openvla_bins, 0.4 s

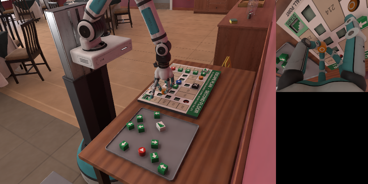R 149 -13 1111, 8 83 54, 85 23 -48, 23, tips 0 -19 146, 90 -29 145, 12 16 146, -12 16 146, -90 -29 145. Base. Camera 689, -9 -83 -55

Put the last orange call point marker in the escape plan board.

149 86 190 128 128 128 13 128 128 128 128 128 128 128 128 128 128 128 128 128 128 128 128 128 128
